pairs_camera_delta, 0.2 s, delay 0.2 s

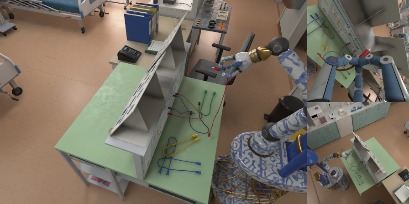R 333 -153 939, -67 28 69, -4 -94 34, 0, tips 0 -6 134, 8 5 130, -6 7 135. Base. Camera 1185, 0 -66 -75

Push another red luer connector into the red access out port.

position x=+0 y=-1 z=+1 rotation rx=-0.1 ry=+0.0 rz=+0.0 thumb thumb_x=+0 thumb_y=+7 thumb_z=-6 index index_x=-3 index_y=-2 index_z=-3 middle middle_x=+11 middle_y=-9 middle_z=-9 | base forward=+0 left=+6 turn_left=+0.0
